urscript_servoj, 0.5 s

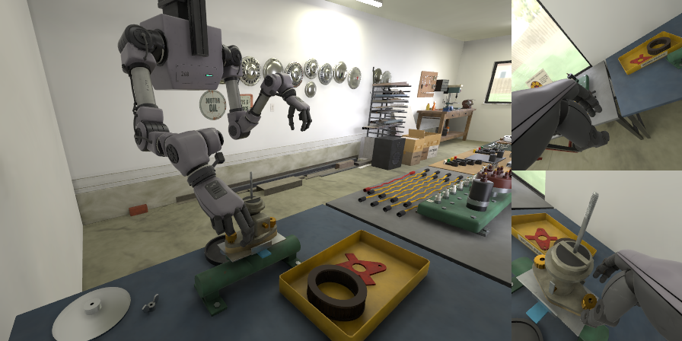R joints 22 11 77 18 -62 2, 611 -328 161, 1 16 -99, 100 -6 0, 62, tips 15 7 124, 24 84 125, 5 84 125, -11 40 66, -27 37 59. L joints 4 0 138 0 -105 1, 410 271 328, 0 0 -100, -100 0 0, 36, tips 15 -21 125, 23 -72 126, 5 -73 126, -11 -40 66, -27 -38 59. Torso joints 667. Base. Camera 973 -670 466, -62 72 -30, 76 65 -1
servoj([0.3876, 0.1871, 1.3449, 0.3102, -1.0825, 0.0430]) # right
rq_move(91) # right
set_thumb([0.015, 0.007, 0.124]) # right
set_index([0.024, 0.084, 0.125]) # right
set_middle([0.005, 0.084, 0.125]) # right
set_ring([-0.011, 0.040, 0.066]) # right
set_little([-0.027, 0.037, 0.059]) # right
servoj([0.0619, 0.0077, 2.4153, 0.0080, -1.8333, 0.0114]) # left
rq_move(158) # left
set_thumb([0.015, -0.021, 0.125]) # left
set_index([0.023, -0.072, 0.126]) # left
set_middle([0.005, -0.073, 0.126]) # left
set_ring([-0.011, -0.040, 0.066]) # left
set_little([-0.027, -0.038, 0.059]) # left
set_torso([0.667])
set_base([0.000, 0.000, 0.0000])

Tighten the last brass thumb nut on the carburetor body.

servoj([0.3758, 0.2095, 1.3616, 0.4219, -1.1286, -0.2481]) # right
rq_move(94) # right
set_thumb([0.015, 0.009, 0.124]) # right
set_ring([-0.012, 0.040, 0.065]) # right
set_little([-0.027, 0.038, 0.059]) # right
set_base([0.000, 0.000, -0.0005])
